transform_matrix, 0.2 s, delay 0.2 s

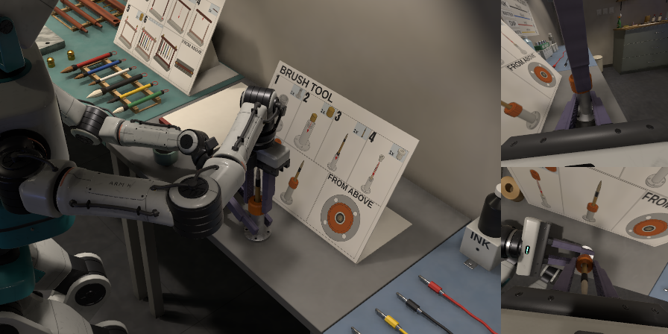R 505 -218 98, 0 0 -100, 44 -90 0, 40. L 508 -227 36, 26 -90 -34, -96 -28 0, 29. Camera 51 -1197 1075, 32 71 -63, 91 -41 0
right matrix: 0.898 0.441 -0.005 0.505 0.441 -0.898 0.001 -0.218 -0.004 -0.003 -1.000 0.098; gripper: 0.040
left matrix: 0.091 -0.961 0.261 0.508 -0.325 -0.277 -0.904 -0.227 0.941 -0.003 -0.338 0.036; gripper: 0.029

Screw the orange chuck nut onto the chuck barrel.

right matrix: 0.884 -0.468 -0.001 0.505 -0.468 -0.884 -0.004 -0.218 0.000 0.004 -1.000 0.098; gripper: 0.028
left matrix: 0.091 -0.961 0.262 0.508 -0.325 -0.277 -0.904 -0.227 0.941 -0.003 -0.338 0.036; gripper: 0.000
